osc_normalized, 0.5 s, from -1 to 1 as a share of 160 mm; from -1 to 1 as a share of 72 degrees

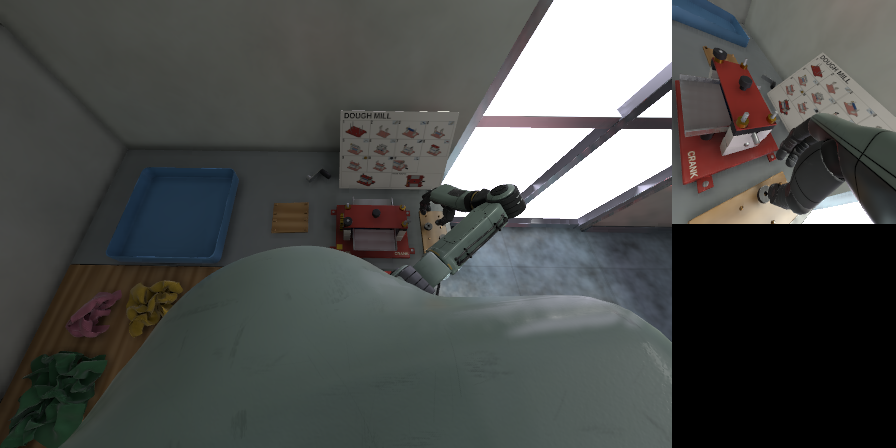R 378 -480 923, 0 1 -100, 96 27 0, 37, tips 19 28 149, 31 84 150, 8 85 149, -13 49 80. Base. Camera 89 -22 1699, 43 -15 -89, -34 -94 0

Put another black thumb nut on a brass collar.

[-0.027, -0.109, -0.395, 0.001, -0.003, 0.047, 0.34, 0.000, 0.000, 0.000, 0.000, 0.000, 0.000, 0.000, 0.000, 0.000, 0.000, 0.000, 0.000, 0.000, 0.000, 0.000]
